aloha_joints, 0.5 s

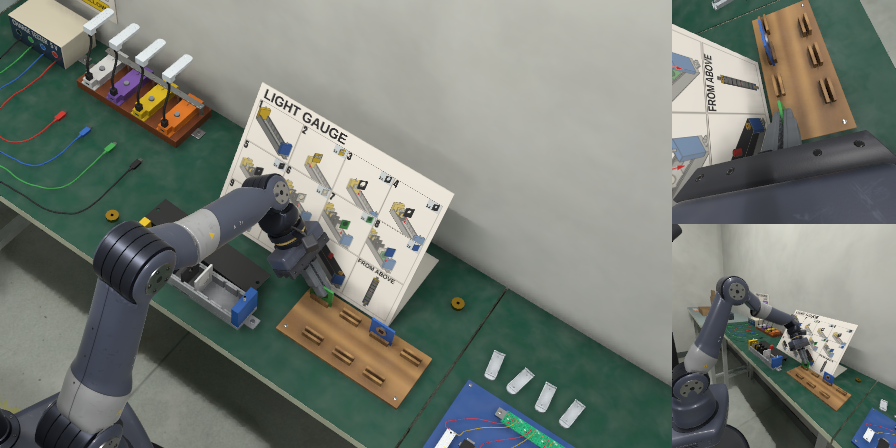R joints -20 32 78 -41 73 101, 558 34 52, 24 -58 -78, -92 -38 0, 3. Torso joints 309. Base. Camera -32 -671 1536, 38 45 -81, 84 -54 9
[-0.349, 0.554, 1.363, -0.710, 1.272, 1.761, 0.03, 0.309, 0.000, 0.000, 0.000]

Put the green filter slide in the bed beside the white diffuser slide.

[-0.348, 0.475, 1.342, -0.700, 1.288, 1.613, 0.00, 0.309, 0.000, 0.000, 0.000]
